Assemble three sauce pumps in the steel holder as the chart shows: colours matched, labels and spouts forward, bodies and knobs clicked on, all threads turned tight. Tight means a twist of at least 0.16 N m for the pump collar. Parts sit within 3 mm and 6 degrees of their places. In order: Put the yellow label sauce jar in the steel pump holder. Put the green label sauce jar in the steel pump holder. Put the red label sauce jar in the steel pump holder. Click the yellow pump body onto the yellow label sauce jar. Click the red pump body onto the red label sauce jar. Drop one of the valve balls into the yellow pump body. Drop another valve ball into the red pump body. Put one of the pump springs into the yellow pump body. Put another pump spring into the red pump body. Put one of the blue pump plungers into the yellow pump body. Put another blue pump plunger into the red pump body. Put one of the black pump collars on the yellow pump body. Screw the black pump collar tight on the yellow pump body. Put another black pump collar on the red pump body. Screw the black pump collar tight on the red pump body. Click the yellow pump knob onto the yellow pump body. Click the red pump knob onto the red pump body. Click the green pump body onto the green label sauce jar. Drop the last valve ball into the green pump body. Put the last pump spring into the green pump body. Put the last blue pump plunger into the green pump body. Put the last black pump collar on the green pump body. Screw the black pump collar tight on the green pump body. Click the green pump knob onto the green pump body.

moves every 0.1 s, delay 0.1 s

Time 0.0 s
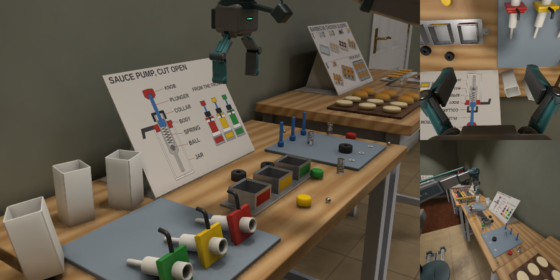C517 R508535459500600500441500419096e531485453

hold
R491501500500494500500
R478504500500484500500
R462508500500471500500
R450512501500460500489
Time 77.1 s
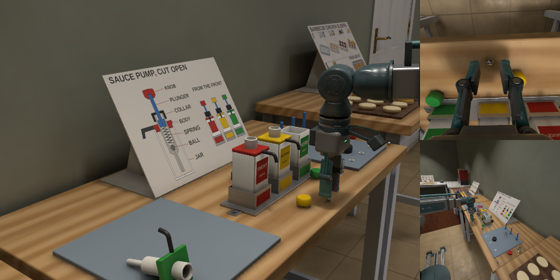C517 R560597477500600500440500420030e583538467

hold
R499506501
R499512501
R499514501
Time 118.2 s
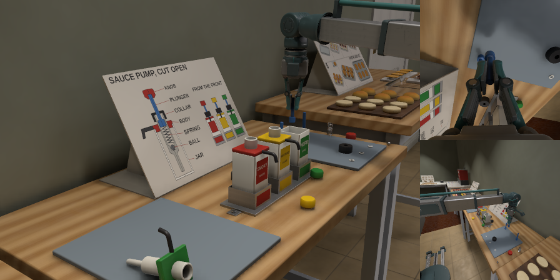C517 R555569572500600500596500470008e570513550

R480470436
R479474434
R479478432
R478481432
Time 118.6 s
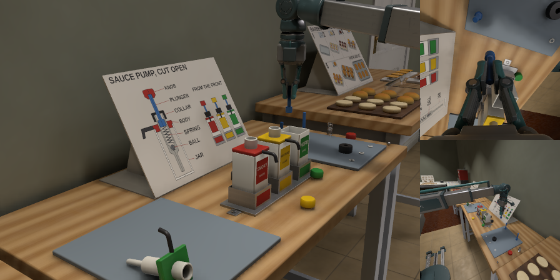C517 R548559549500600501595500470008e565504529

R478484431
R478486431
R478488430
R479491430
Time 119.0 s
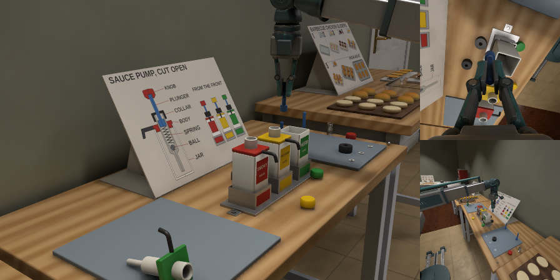C517 R540553524500600501596500470008e560500506

R479495432
R482501443
R487506458
R492507477
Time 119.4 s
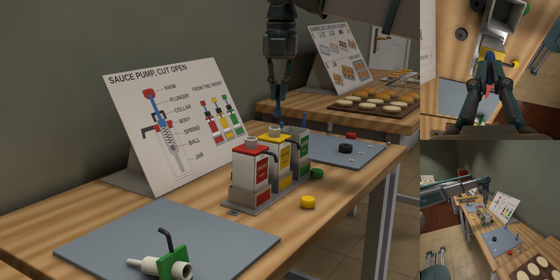C517 R534551501500600501596500470008e555500488

R497504490
hold
R500500500
hold
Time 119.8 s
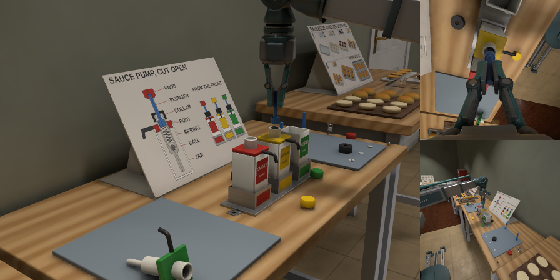C517 R532553497500600500595500470008e554501486

hold
R500503500
R499507500
R499514500
R500518501
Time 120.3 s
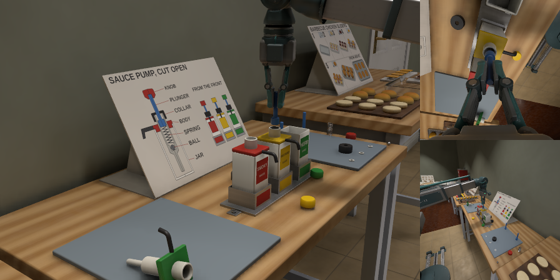C517 R532554497500600500596500470008e554503486

R500520500
R500517500
R500513500
R500509500
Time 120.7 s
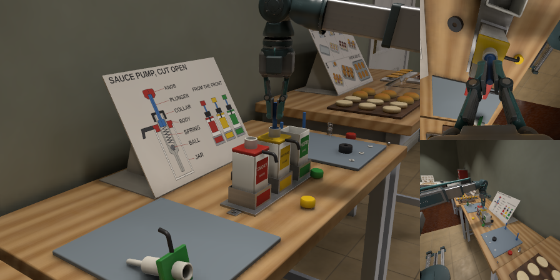C517 R532561497500600500596500470008e554508486

hold
hold
R500500500
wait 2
R500500500500500500517
hold
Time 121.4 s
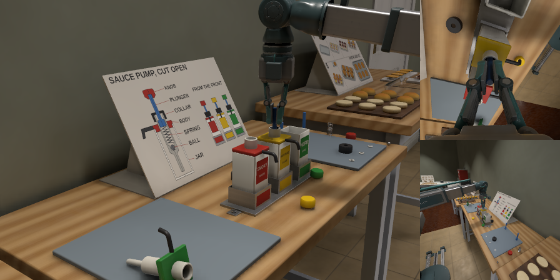C517 R532563497500600500596500470008e554509486

hold
hold
hold
hold
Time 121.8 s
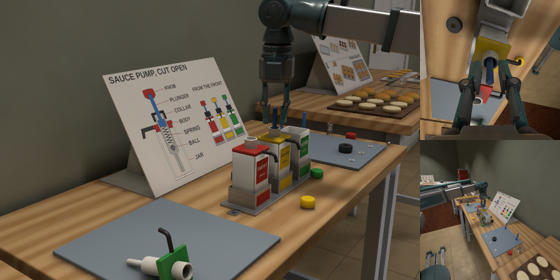C517 R532563497500600500596500470025e554509486

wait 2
R500486500
R500471500
R501459502
R501459506
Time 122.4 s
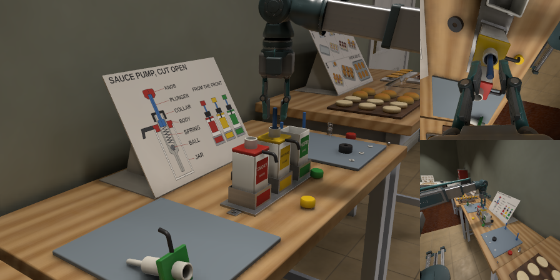C517 R532556497500600500596500470025e554502486

R505472521
R508488538500500499503
R512505555
R514514564
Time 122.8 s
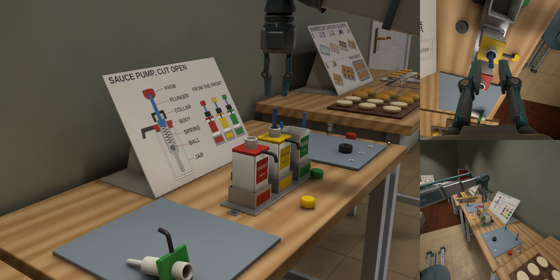C517 R534547506500600500596500470027e555496496

R515520568
R516523568
R516525567
R515528566
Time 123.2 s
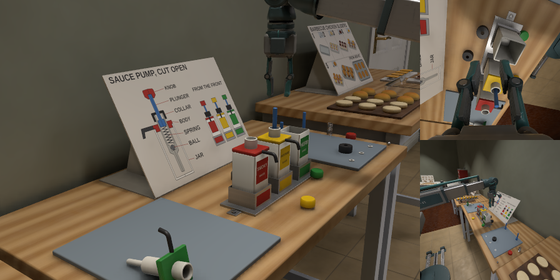C517 R539554530501600500596499470028e559503518

R515529565
R514531565
R514534563
R513537559
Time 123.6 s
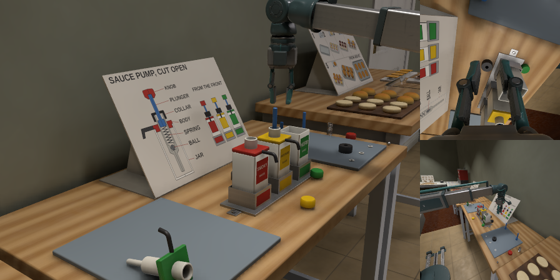C517 R544565553501600500596499470028e562512539

R511536545
R507532530
R504521515
hold
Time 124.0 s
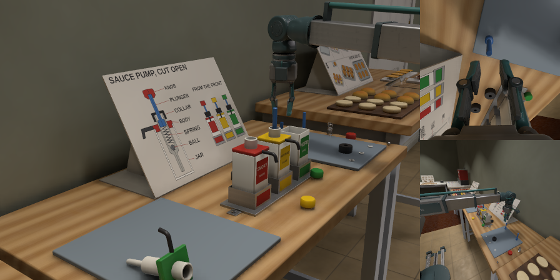C517 R547578569501600500596499470028e564522551

hold
hold
R500511500500500501500
R500521500
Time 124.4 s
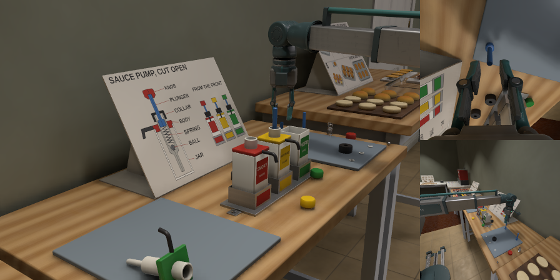C517 R547580569500600500596500470028e564524551

R500527500
R500524500
R500518500
R500512500
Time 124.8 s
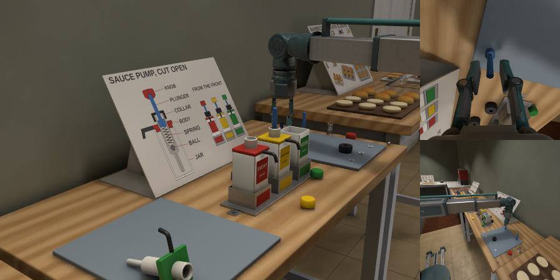C517 R548589569500600500596500470028e565531551

R500506500
hold
hold
R500500500500500500471
hold
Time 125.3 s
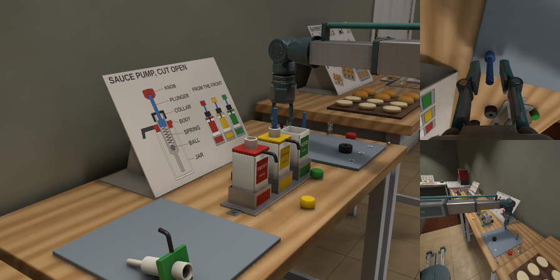C517 R548590569500600500596500470028e565533551

hold
hold
hold
hold
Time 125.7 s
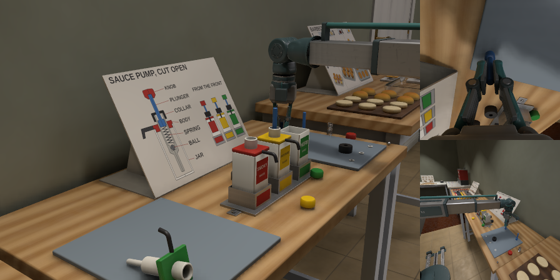C517 R548590569500600500596500470009e565533551

hold
hold
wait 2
R499483498
R496465494
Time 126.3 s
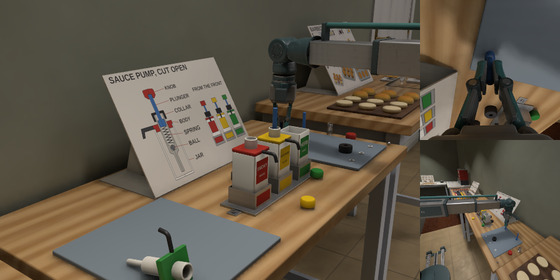C517 R548590569500600500596500470008e564531551

R488450481
R480447467
R473450453
R470457444
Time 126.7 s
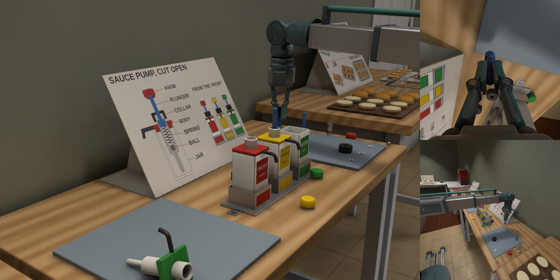C517 R543573562500600500596500470008e560516542

R469465438
R469471434
R471475432
R473479430
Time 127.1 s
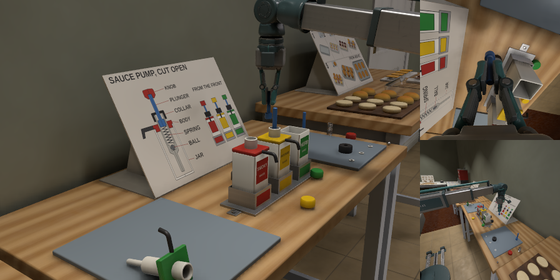C517 R533561542500600501596500470008e553507527

R475481428
R477484427
R480487425
R483489424
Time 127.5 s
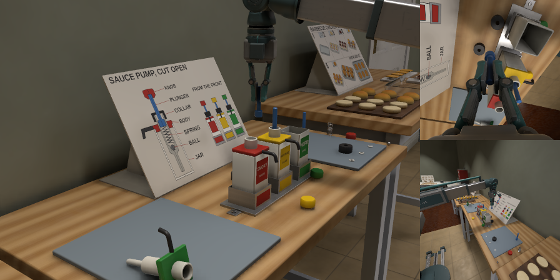C517 R523553513500600501596500470008e544500498

R485493424
R487496426
R490502437499500500500
R493506452
